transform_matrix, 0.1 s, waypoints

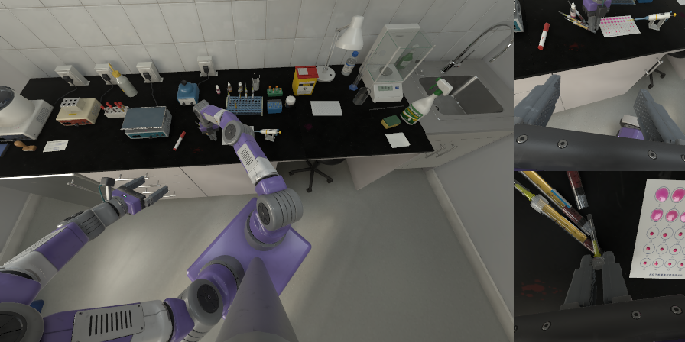R 612 -331 35, -1 1 -100, -54 -84 0, 15. L 440 52 295, 26 -75 -61, -94 -34 2, 94. Camera 10 -45 900, 27 -31 -91, -75 -66 0
right matrix: 0.843 -0.538 -0.008 0.612 -0.538 -0.843 0.008 -0.331 -0.011 -0.002 -1.000 0.035; gripper: 0.015
left matrix: 0.229 -0.939 0.257 0.440 -0.570 -0.343 -0.747 0.052 0.789 0.025 -0.613 0.295; gripper: 0.094

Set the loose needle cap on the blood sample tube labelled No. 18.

right matrix: 0.842 -0.539 -0.007 0.612 -0.539 -0.842 0.008 -0.331 -0.010 -0.002 -1.000 0.071; gripper: 0.009
left matrix: 0.229 -0.939 0.257 0.440 -0.570 -0.343 -0.747 0.052 0.789 0.024 -0.613 0.295
